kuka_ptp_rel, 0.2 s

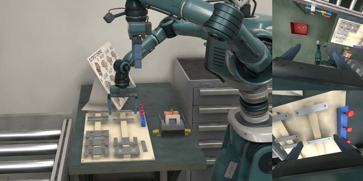R joints 85 58 -116 89 -88 58 -60, 460 -344 50, 1 7 -100, -100 -1 -1, 104. L joints 134 46 -110 96 -59 100 -133, 430 234 442, 0 0 -100, 0 -100 0, 110. Torso joints 481. Base. Camera 515 1585 788, -6 -95 -31, -100 6 -1

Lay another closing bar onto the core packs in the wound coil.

R: PTP_REL {A1 -1.72, A2 -0.92, A3 -0.15, A4 -1.09, A5 -0.49, A6 -1.64, A7 0.63}
